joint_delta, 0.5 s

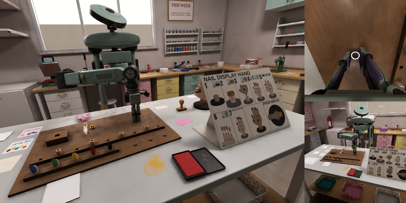R joints 63 97 -80 129 -77 94 -22, 583 14 37, -4 -1 -100, 100 -2 -4, 21. Torso joints 610. Base. Camera 1282 -126 378, -89 31 -34, 34 94 -6

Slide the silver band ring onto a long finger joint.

R489517527490529512507479
